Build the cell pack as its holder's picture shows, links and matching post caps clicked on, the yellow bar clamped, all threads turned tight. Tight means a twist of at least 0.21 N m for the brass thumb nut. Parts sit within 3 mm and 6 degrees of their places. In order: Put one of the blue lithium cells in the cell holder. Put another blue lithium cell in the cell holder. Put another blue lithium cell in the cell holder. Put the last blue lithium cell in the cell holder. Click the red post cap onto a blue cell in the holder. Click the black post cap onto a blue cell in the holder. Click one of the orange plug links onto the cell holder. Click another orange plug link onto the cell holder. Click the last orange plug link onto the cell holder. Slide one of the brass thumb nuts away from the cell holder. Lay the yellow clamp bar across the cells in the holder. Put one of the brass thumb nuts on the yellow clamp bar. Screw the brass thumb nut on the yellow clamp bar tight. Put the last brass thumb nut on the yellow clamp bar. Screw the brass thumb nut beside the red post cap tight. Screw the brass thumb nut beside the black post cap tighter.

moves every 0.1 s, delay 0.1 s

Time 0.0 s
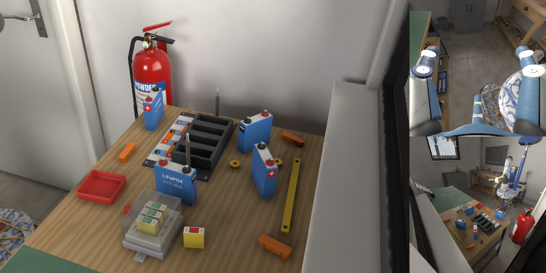C538 R334608424449545426436538567142t500418647i571541647m429541647e301532461

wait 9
R501500501
R508501509t500506500i495497500m505497500
R515502515t500512500i490494500m510494500
R512502512t500511500i490494500m510494500
Rt500509499i491495499m509495499
Rt500506500i491495500m509495500
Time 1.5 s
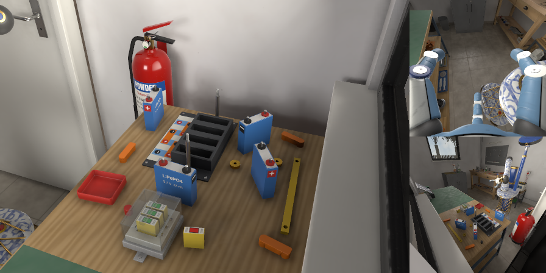C538 R338608429449544426436538567126t500429647i562535647m438535647e305533462

Rt500505500i490495500m510495500
Rt500506500i490494500m510494500
Rt500507500i490494500m510494500
R500500501500500499500t500508500i490494500m510494500
R502503503500502495500t500508500i490494500m510494500
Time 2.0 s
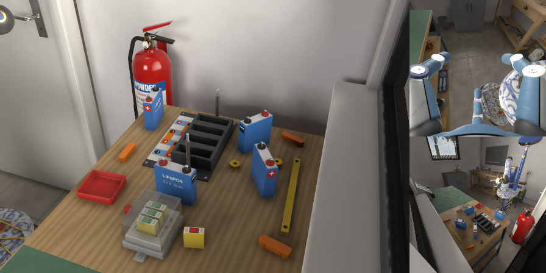C538 R338608429449545426436538567098t500439647i548528647m452528647e305533462

R504509506501505488500t500508500i490494500m510494500
R507516510501508480500t500508500i490494500m510494500
R511520516502513473500t500509500i496497500m504497500
R516523522503518467500t500510500i495497500m505497500
R521525528505523461500t500512500
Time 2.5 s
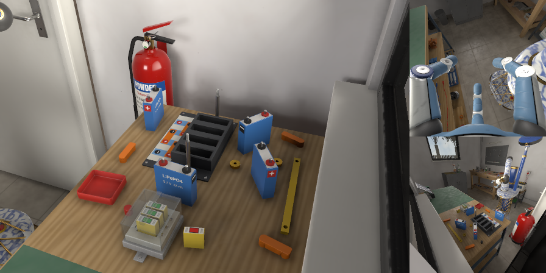C538 R341615433455559433457552574069t500451647i534520647m466520647e303532463

R526524534507528458500t500505499i492496498m508496498
R532519540509535456500t500519495i475486490m525486490
R537513543513539456500t500503500i500501500m500501500
R541506545517543457500i507504502m493504502
R542498544520544461500
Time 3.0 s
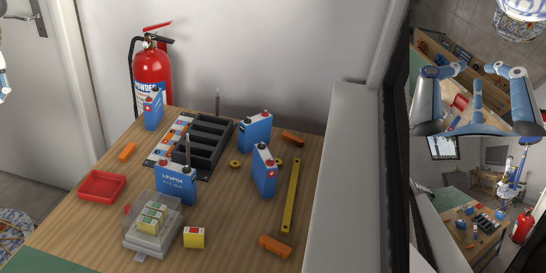C538 R357627453484591462543541580032t500470644i518511642m482511642e297531463

R543491542522544466500
R541484538524542470500
R537480532524538475500
R532478526523533479500
R525480519520526484500
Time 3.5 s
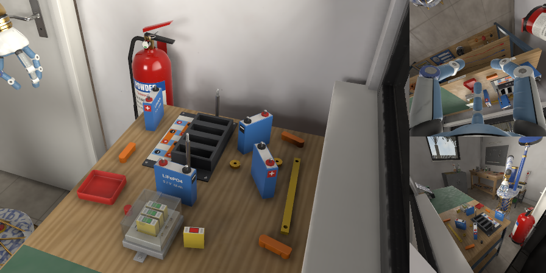C538 R379623476525597496594477523056t500464647i531518646m469518646e290529463

R518484512515519489500
R511490507509511493500
R505495503505505497500
hold
hold
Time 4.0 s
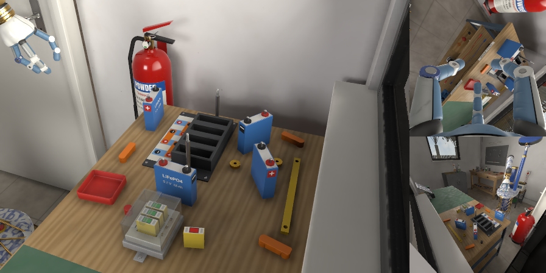C538 R388616482542590508590459486056t500464647i531518646m469518646e287529463

hold
B501501500
B504502499
B510506499
B517509498
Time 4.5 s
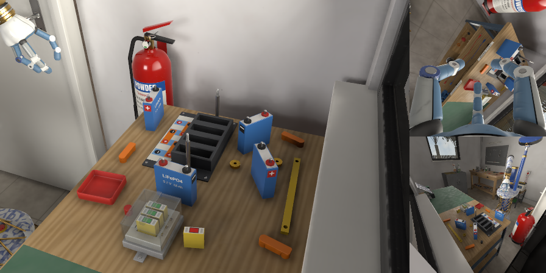C538 R389615482542590508590459486056t500464647i531518646m469518646e288529463

R501501501 B523513497
B528516497
B533519496
B537521496
B541523495
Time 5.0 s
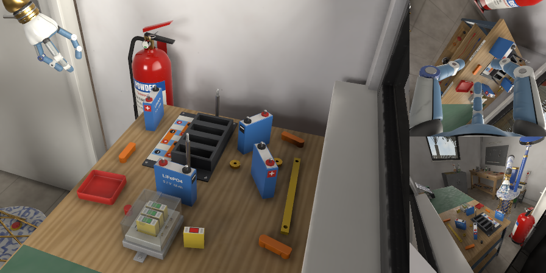C538 R405615485542590508590459485056t500464647i531518646m469518646e302529467

B545525495
B547526494
B549527494
B550528494
B550528494
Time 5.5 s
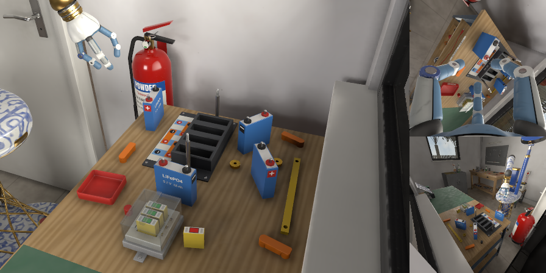C538 R433616489542590507590459483056t500464647i531518646m469518646e329529473

B549527494
B547526494
B546526495
B543525495
B539522495
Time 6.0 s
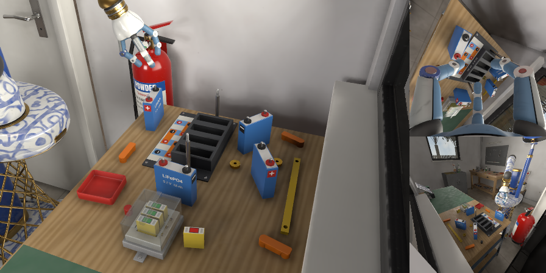C538 R462616493542590506589459481056t500464647i531518646m469518646e358529479

B534519496
B529516497
B524514497
B519511497
B513507498
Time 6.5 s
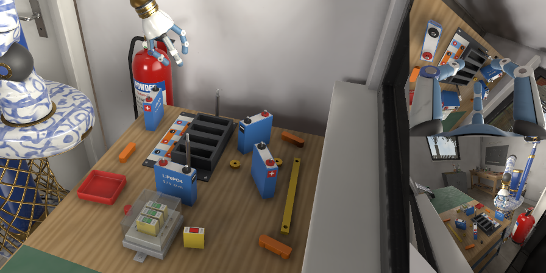C538 R481616495542590505589459480056t500464647i531518646m469518646e378529482

B506503500
hold
hold
hold
R499500500
R493501499502499502500
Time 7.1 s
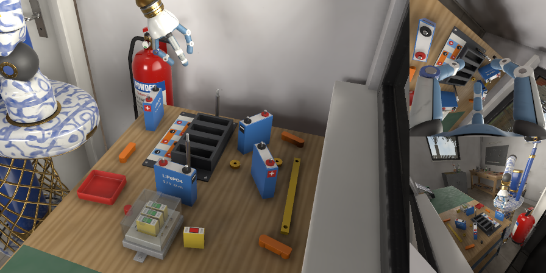C538 R483616495542590505589459480056t500464647i531518646m469518646e381529483

R486502498505499505500
R473506495510498511500
R462511494515496515500
R458514493517495517500
R460514494517496517500
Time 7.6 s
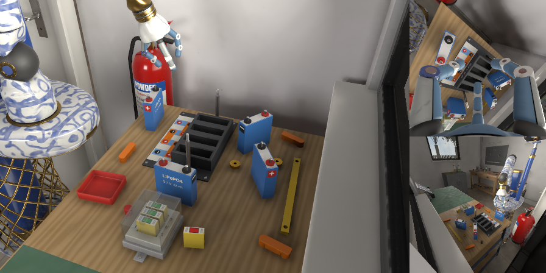C538 R472618494529594519594475478056t500464647i531518646m469518646e378528482

R469512496514497514500
R480508497510497509500
R490505499505498505500
hold
hold
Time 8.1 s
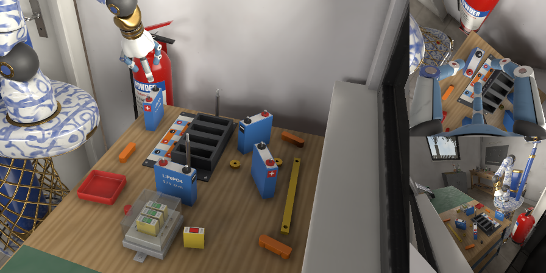C538 R458623492509591540598499481056t500464647i531518646m469518646e381528480

hold
R501508499t500496500i503502500m497502500
R503517500
R506528500501501501500
R507536501
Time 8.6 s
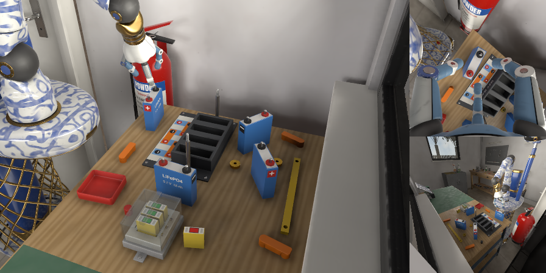C538 R458628492508591540598500481062t500461647i533519647m467519647e383529480

R506539502500501500500
R504535503
R501529503
R501523503
R500515503
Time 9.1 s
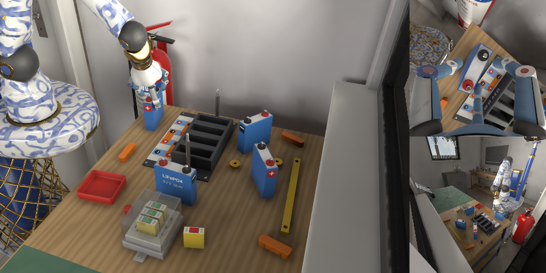C538 R461647494508591540598501480063t500460647i534520646m466520646e397532477

R500508501
hold
hold
hold
R502500500t500506500i495497500m505497500
R503500499t500511500i491494500m509494500
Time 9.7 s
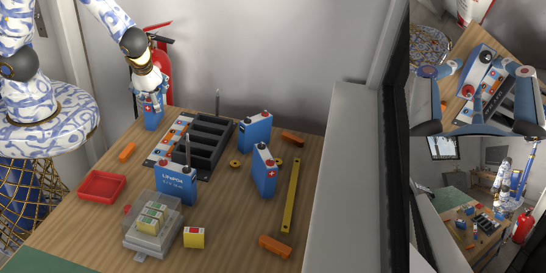C538 R461650494508591540598500480063t500460647i534520646m466520646e400534477

Rt500512500i490494500m510494500
Rt500512500i490494500m510494500
Rt500501500i490494500m510494500
Rt500506498i494496498m506496498
Rt500519491i481488489m519488489
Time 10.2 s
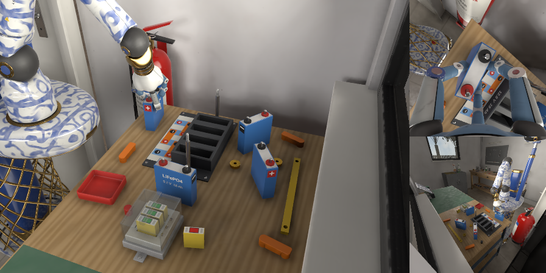C538 R461650494508591540598500480037t500470648i521513647m479513647e400534476

Rt500531484i472482479m529482479
Rt500534481i471480477m529480477
Rt500536481i479479483m521479483
Ri488478489m512479488
Rt500534482i490477489m511478488
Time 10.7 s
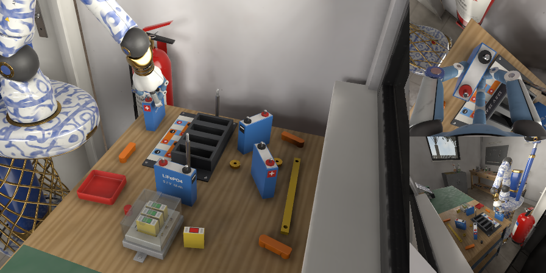C538 R462650494508591540598500480020t500473646i506512640m494512640e401534476

Rm511477487
Ri491476487m510477487
R500496500t500534481i492476488m509476487
R500491500500501500500
R502482499500503500500t500535481i494475489m508476488
R505475497500506500500i495475489m507475488
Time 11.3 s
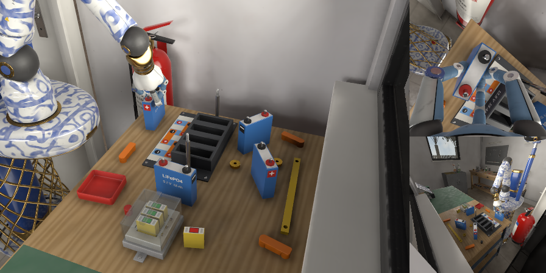C538 R462649494508591540598500479020t500472646i506512641m493511641e399533477

R511467495500513500500t500535480i496474490m506475489
R517464494500521501500
R523466492500528501500t500536480i498474491m505475490
R528469490500532500500m504475490
R529470490500534499500i499474491m503474490
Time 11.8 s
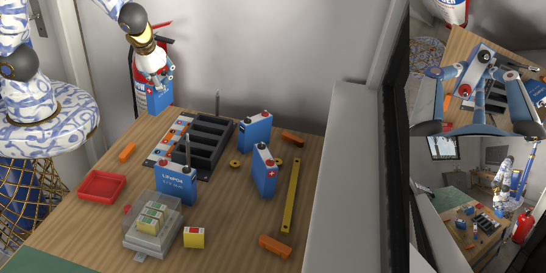C538 R469633491519592535587501451020t500471647i506511641m493510641e390530479

R529470490501535500500
R529471491501535500500
R529472491500536500500
R529475491500535499500
R529479490501535499500t500537479i500474491m502474490
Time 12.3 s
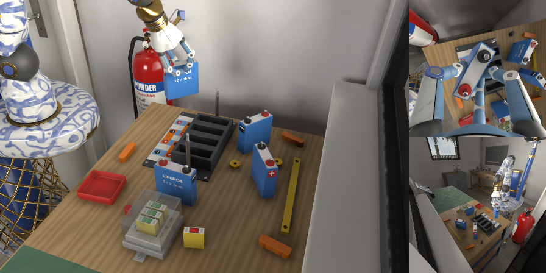C538 R486618486536592516541500409020t500471647i506510641m493510642e388530481

R529486490501535500500
R528494491500534500500
R525508493500529499500
R519520495500522499500
R512530496500514499500
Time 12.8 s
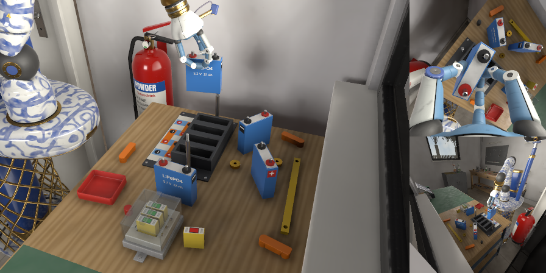C538 R501614481539592493481500402020t500471647i507510641m493510642e398533485

R505534498500508499500
R501529499t500538478
R499521500
R499510500
R498504500
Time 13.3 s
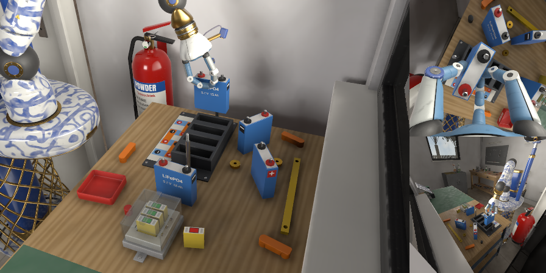C538 R505629479539591487468500405020t500471647i507510641m493510642e406537488

Ri501475492m502475491
R499499500
hold
hold
R501502501
R502507502500499501500
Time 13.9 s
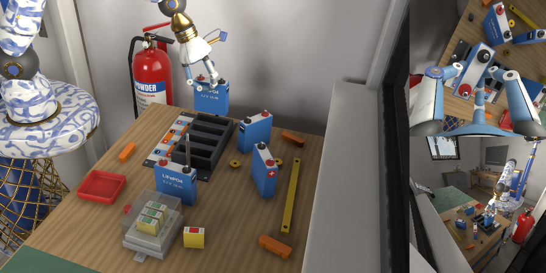C538 R505631479539591487468500405020t500471647i507510642m493510642e407537488

R504512502
R504514502500499500500
R503514502500499500500t500538477m501475491
R501512501
R499509500
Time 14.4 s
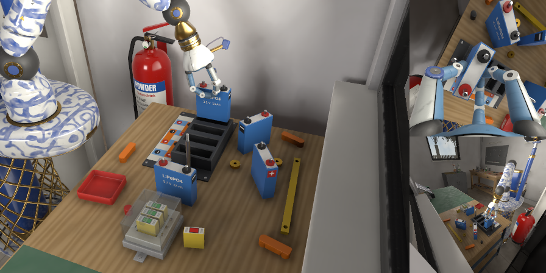C538 R506637480538592487469500405020t500471647i507510642m493510642e411539489

R499505500
R499502500
hold
hold
hold
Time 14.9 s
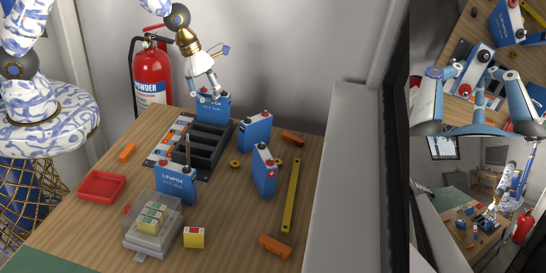C538 R506641480538592487469500405020t500471647i507510642m493510642e413540490

hold
R499504500
R499510500
R500516500
R500517500
R500512500
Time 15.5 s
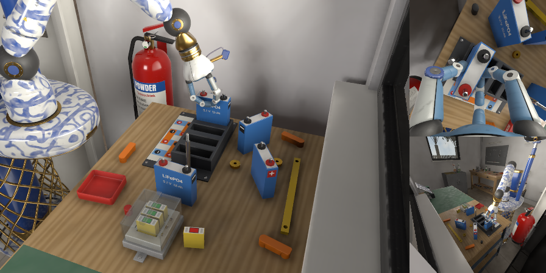C538 R506645480538592487469500405020t500471647i507510642m493510642e415542490

R500506501
R500501501
hold
R500501500
hold
R500502500t500530485i500482495m503482494
R500503500t500511496i499496499m502495498
Rt500499500i501500500m499500500
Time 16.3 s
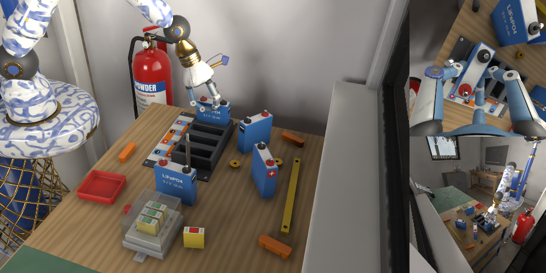C538 R506649480539591488469500405020t500471646i507511642m493510642e417543491

Rt500498500i501500500m498500500
R500500501t500498500i502500500m497500500
R500495502t500498500i503500500m497500500
R499487502499499501500t500494500i509503502m491503502
R501476499500496500500t500489500i521508504m480507504
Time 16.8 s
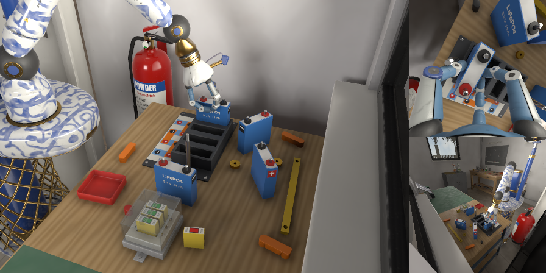C538 R506648480538592488470500405026t500468647i509513642m490512642e416542490

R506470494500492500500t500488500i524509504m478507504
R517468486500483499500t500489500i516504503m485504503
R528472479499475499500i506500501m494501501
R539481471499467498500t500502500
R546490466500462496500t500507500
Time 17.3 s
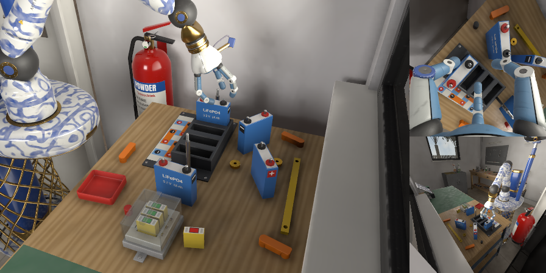C538 R515633474541591499499499400062t500455646i531519646m469518647e414541481

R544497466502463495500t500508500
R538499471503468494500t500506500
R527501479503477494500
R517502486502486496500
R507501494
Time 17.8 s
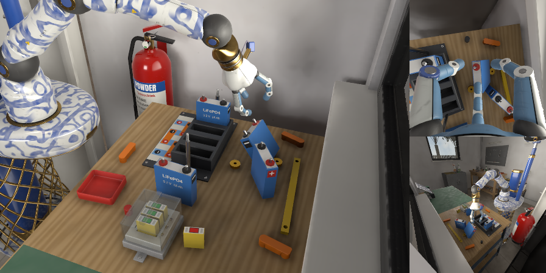C538 R534632461541587526552500415056t500464646i531518646m469518647e429558458

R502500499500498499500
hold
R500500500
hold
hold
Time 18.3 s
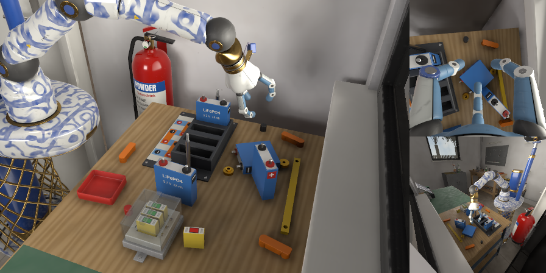C538 R536632460541587527555500417056t500464646i531518646m469518647e431561455

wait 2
B503500500
B511500500
B521501500
B526501499
B524501499
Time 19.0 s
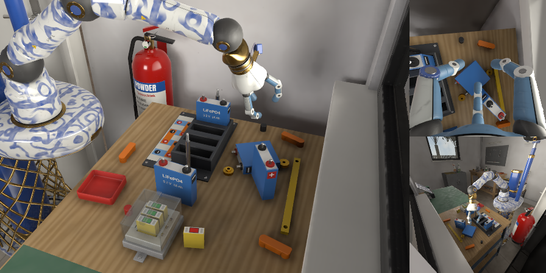C538 R541632459542587527555500416056t500464646i531518646m469518647e435561454

B516501500
hold
hold
hold
hold
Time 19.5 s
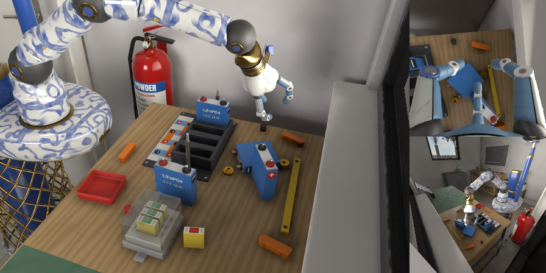C538 R546632457541587527555500416056t500464646i531518646m469518647e442561452

hold
hold
R499499497501504501500
R498498493503510503500
R495497488505518506500
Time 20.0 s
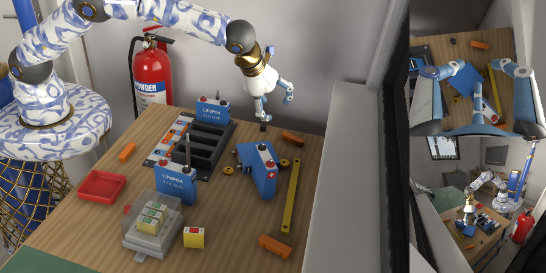C538 R546632456542587526551501414056t500464646i531518646m469518647e442561452

R493497482506526508500
R491497477507535508500
R490496474508541508500
R489497473509542507500
R490498472510542506500
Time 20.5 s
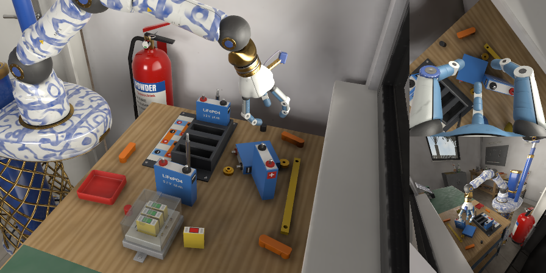C538 R542630445541590513494517402056t500464646i531518646m469518647e440557456

R490500472513542507500
R490501472515541508500
R491502472515541509500
R491503473515540510500
R492504476513536509500
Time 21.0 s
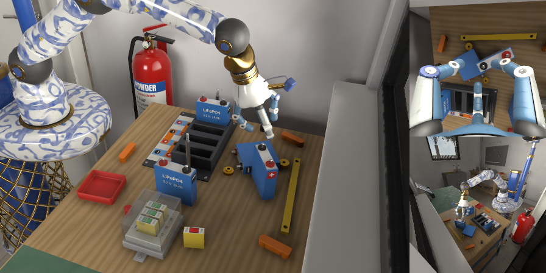C538 R537631429534594506426531440056t500464646i531518646m469518647e441558458

R493504479509530507500
R495503486506522504500
R497502492503514503500
R499500496501507502500
R500500498
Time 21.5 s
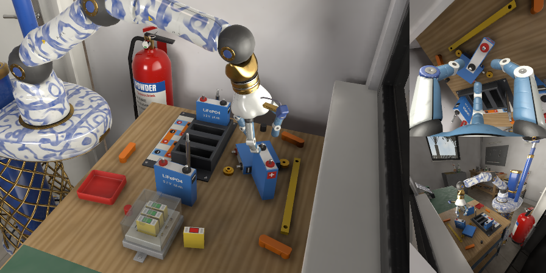C538 R534633421527596506406527481056t500464646i531518646m469518647e445564455

hold
hold
R501508501t500497500i503501500m497501500
R503517501500500499500t500496500i504502500m496502500
R505528500
R505534500i502501500
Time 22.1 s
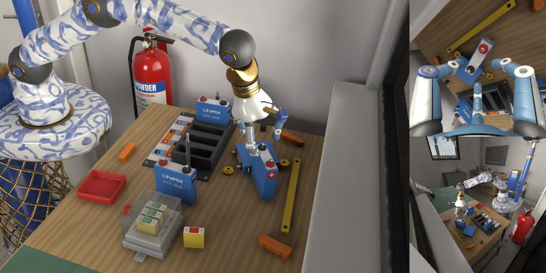C538 R535636421527596505406528482060t500462646i533519646m467519647e446565455

R504531500
R502524501
R501516501
R501509500
hold
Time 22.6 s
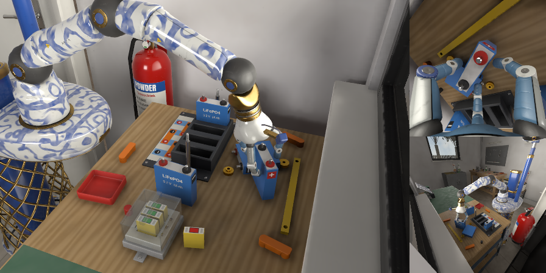C538 R537650421527596505406528482064t500460646i534520646m465520647e449570454

R500500500
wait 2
Rt500503500i498499500m502499500
Rt500508500i493496500m507496500
Rt500512500i490494500m510494500
Rt500512500i490494500m510494500
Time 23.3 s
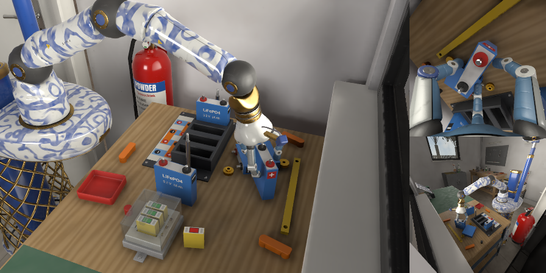C538 R537651421528596505406528482059t500463647i533519646m467519647e449570454

Rt500512500i490494500m510494500
Rt500498500i490494500m511494500
Rt500507497i493495497m507495497
Rt500520491i480487488m520487488
Rt500533484i471482477m529481477
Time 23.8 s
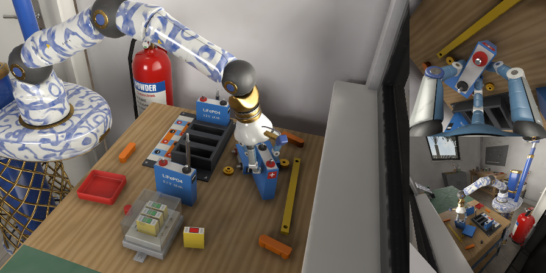C538 R537651421528596505406528482036t500468648i520513647m480513647e449570454

Rt500534482i471480476m529480476
Rt500535482i478480481m522480481
R500497500i483481485m518481484
R500493500
R498485502500499500500i483480484
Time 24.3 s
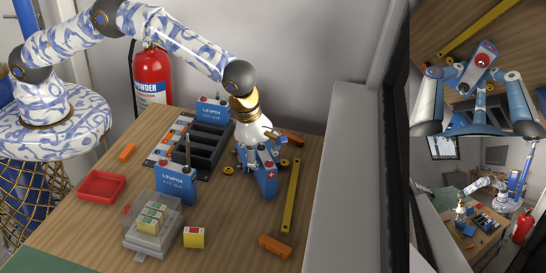C538 R537651421527596505406528482021t500473646i505513640m494513640e449570454

R495475506500496500500
R490467513500491499500
R485463520500487500500
R478462529500481500500
R473465535500477500500
